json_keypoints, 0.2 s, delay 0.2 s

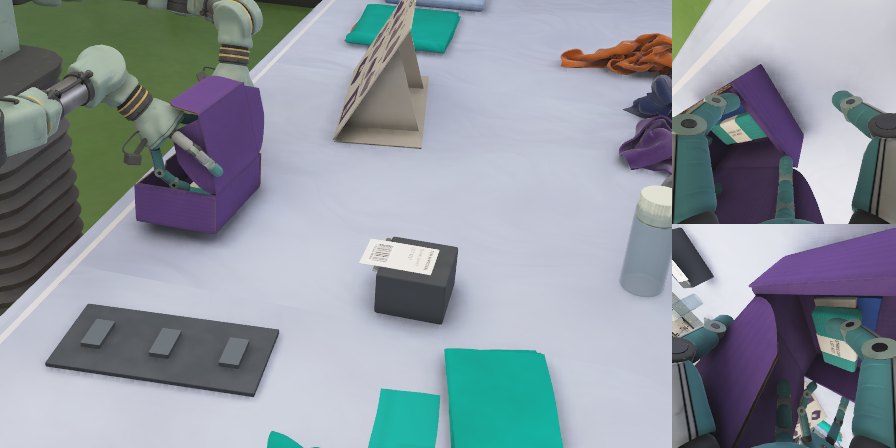R 577 -41 917, 65 23 -72, -62 71 -33, 104, tips 0 -65 145, 50 29 147, -50 29 147. L 530 151 873, 2 -41 -91, -5 91 -41, 107, tips 0 65 147, 52 -31 148, -53 -27 147. Base. Camera 1204 -1348 1656, -24 82 -51, 95 30 3
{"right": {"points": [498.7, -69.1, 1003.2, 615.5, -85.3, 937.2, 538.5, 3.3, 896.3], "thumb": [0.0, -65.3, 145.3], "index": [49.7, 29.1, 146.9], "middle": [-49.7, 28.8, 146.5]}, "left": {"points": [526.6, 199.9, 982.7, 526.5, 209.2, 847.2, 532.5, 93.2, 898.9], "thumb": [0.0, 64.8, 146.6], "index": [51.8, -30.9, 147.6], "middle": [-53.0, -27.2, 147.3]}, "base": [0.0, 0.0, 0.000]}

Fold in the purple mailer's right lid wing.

{"right": {"points": [497.6, -114.1, 1021.6, 594.0, -94.9, 933.2, 512.2, -20.7, 929.2], "thumb": [0.0, -43.2, 146.6], "index": [50.0, 29.4, 146.9], "middle": [-50.2, 28.9, 146.5]}, "left": {"points": [528.9, 192.1, 967.0, 528.6, 205.2, 832.2, 532.9, 88.9, 879.4], "thumb": [0.0, 65.2, 146.2], "index": [42.9, -23.1, 148.8], "middle": [-56.4, -39.7, 146.2]}, "base": [0.2, 0.1, 0.001]}
